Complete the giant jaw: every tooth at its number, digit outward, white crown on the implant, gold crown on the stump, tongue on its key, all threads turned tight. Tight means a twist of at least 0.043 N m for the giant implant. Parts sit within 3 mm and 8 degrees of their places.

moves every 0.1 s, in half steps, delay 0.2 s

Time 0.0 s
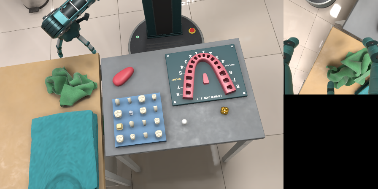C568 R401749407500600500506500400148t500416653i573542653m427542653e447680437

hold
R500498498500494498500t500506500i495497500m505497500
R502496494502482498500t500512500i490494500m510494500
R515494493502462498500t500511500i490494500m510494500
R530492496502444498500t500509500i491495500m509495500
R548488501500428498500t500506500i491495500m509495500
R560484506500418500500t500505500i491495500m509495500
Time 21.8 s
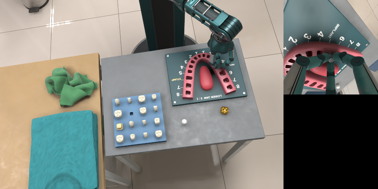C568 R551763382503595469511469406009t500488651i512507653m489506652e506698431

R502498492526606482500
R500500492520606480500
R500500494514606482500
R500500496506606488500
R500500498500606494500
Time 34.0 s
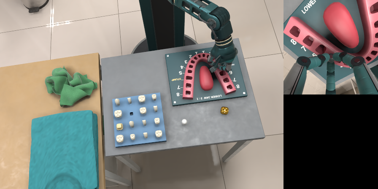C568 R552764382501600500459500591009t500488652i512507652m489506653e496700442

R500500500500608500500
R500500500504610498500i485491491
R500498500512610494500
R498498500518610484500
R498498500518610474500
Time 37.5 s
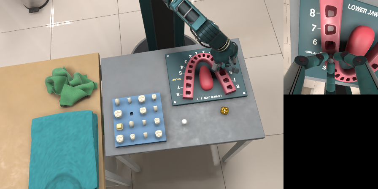C568 R552764381500600500400500508016t500484652i515509652m486508652e497700438

R502500502492400512500t500498500
R502498504486400518500
R502498506480400520500
R500498506474400514500
R498500506474406510500t500503500i498499500m503498500
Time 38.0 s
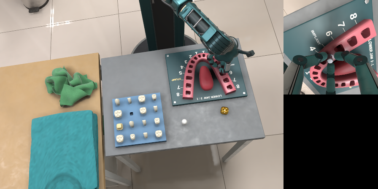C568 R552765382494599491436489424019t500482652i516509652m484509652e506697427

R498500504480422504500t500504500i497498500
R498498502488444502500t500504500m504498500
R498500500494472500500t500504500i497498500m504498500
Rt500499500i497498500m504498500
Ri497498501m499500500
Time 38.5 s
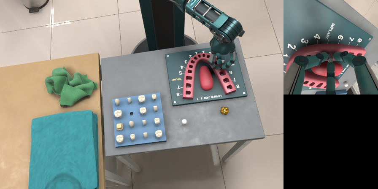C568 R551764382502595468508468406014t500485652i513508652m487508652e506698431

Rt500504499i497498499m504498498
Rt500510496i492495495m510494494
Rt500513495i489493492m514491492
R500500500502512500500t500513494i487493492m515491491
R502500498510546500500t500515492i484491489m518489488
R504500496518574498500m518489488
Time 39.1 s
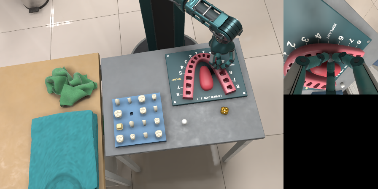C568 R552764382503595468510468406009t500486652i511506652m489507652e506698432

R502500494524586494500t500516491i482489487m520488486
R502500494526588490500t500518490i480488486m522486484
R500500496522582486500t500520488i478487484m524485482
R500500498516574484500t500521488m524485482
R500500498512572486500m524485483
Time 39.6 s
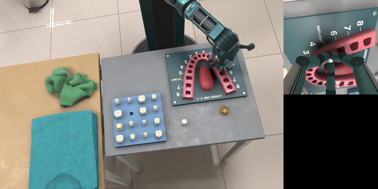C568 R552764382492599490443487419008t500487652i510506651m489506652e508697426

R500500498508572488500m524485483
R502500500502572492500
R502500500500572496500
R502500500500572498500
R502500500498572500500
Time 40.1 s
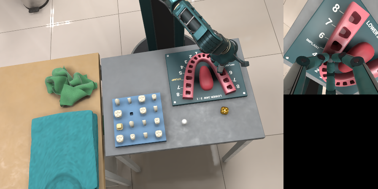C568 R551765382500600501403500474007t500487652i510506651m490506651e501699431

R504500500498572500500m524485483
R502500500498566500500m524485483
R504500500498548500500m524484483
R502500500498532500500m524484482
R500500500500494500500t500519488m525484481
